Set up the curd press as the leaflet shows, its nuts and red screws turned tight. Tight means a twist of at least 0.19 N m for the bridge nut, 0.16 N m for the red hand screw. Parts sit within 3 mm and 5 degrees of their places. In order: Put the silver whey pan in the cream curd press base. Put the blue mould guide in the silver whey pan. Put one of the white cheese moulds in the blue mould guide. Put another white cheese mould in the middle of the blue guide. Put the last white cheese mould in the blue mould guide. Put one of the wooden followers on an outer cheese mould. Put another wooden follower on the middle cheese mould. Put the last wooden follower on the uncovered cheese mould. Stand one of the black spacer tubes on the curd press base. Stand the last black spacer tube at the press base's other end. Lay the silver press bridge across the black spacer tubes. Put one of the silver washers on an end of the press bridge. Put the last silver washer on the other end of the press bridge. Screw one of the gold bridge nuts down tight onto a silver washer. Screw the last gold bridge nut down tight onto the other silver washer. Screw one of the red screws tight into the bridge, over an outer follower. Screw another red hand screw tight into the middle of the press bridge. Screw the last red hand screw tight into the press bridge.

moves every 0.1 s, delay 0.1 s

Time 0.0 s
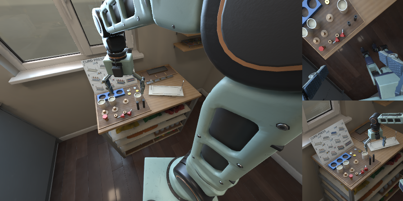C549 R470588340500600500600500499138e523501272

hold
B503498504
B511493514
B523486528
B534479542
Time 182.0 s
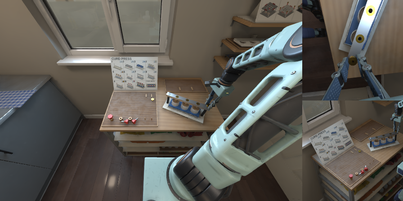C549 R597631356500600501487499599025e567512288

hold
R500500499500522500490
R500500499500544500500
R500500500500553500500
R500501500500553500500
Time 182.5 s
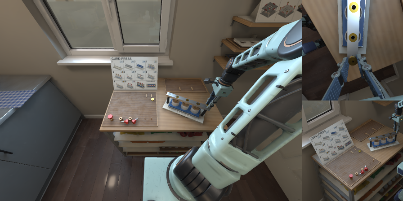C549 R597631356500600501528499596025e565511289

R500501499500553501500
R500501499500552501500
R500501499499552500500
R500501499499552500500
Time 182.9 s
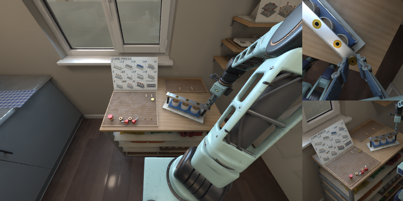C549 R597631356500600502588499547025e561511292

R500501499499552501500
R500501498500553501500
R500501498500553501500
R500501498499553501500
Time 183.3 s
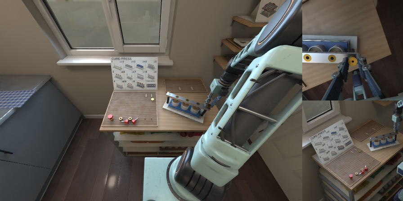C549 R597631356500600502596500472025e558511294

R500501498499553501500
R500501498500552500500
R499501498500552500500
R499501498500553501500
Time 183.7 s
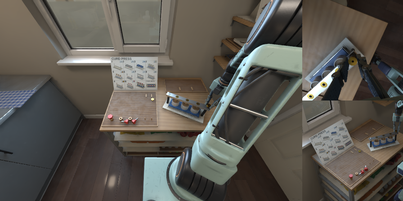C549 R598631356501600501548501412025e554511297

R499501498500552501500
R499501498499553501500
R499501498499552501500
R499501498500553500500
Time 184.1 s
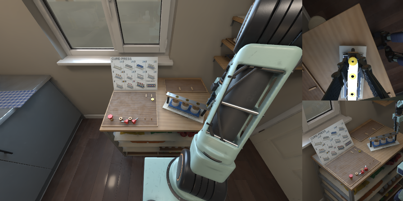C549 R598631356500600501472501404025e550512299

R499501498499553500500
R499501498499552500500e493502506
R499501498500551500500
R499501499500551501500
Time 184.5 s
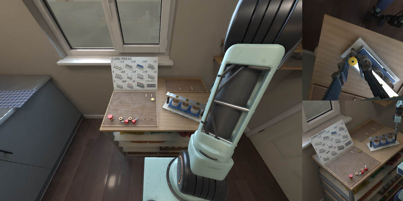C549 R597631355500600501412501453025e546512302

R499501499499553501500
R499501499499549500510
R499501499499531500509
hold
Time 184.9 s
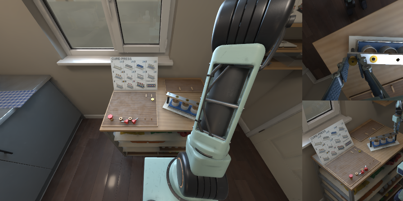C549 R597631355500600501403500523029e542513305

hold
R500500500500496500500
R500500500500477500500
R501500500500457500500
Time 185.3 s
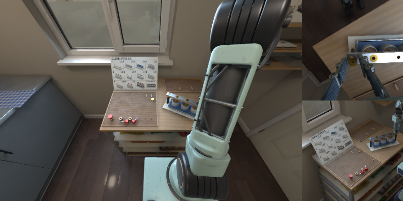C549 R597631355500600501402500521034e542514306

R501500501500447500500
R500499501500445500500
R500499501501446500500
R500500501501445500500
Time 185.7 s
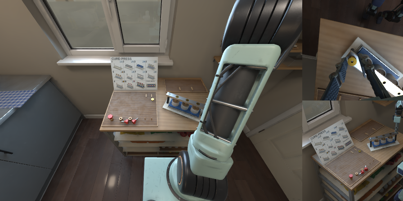C549 R597631355500600500416500446034e546512303

R500500500500444500500
R500500500500444500500
R500500500500445500500
R500500500500446500500
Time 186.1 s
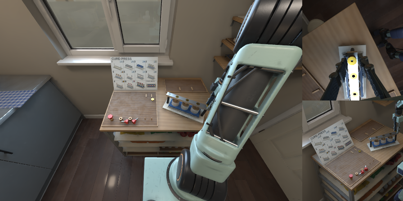C549 R597631355500600501484501401034e550511300

R500500500500446500500
R500500500500445500500
R500500500500446500500
R500500500500446500500
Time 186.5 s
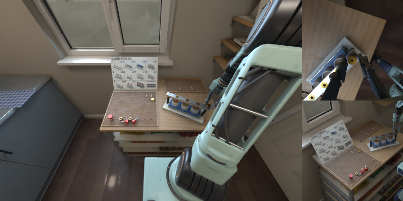C549 R597631355500600501561501420034e554511297

R500500500500445500500
R500500500500445500500
R500500501500446500500
R500500501500446500500
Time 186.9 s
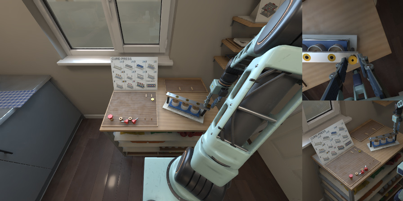C549 R597631355500600500600500491034e558511294

R500500500500446500500
R500500499500445500500
R500500500500445500500
R500500500500445500500
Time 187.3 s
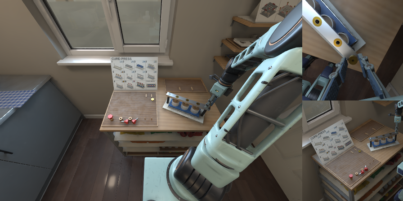C549 R597631355500600500575500566034e561511292

R500500500500445500500
R500501500500445500500
R500501500500445500500e514503491
R500500500500449500500
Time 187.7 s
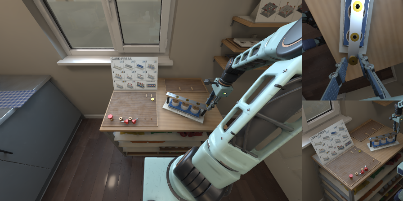C549 R597631355500600500502500600034e565512290

R500499500501468500500
R500499500501489501500
R500500500
hold
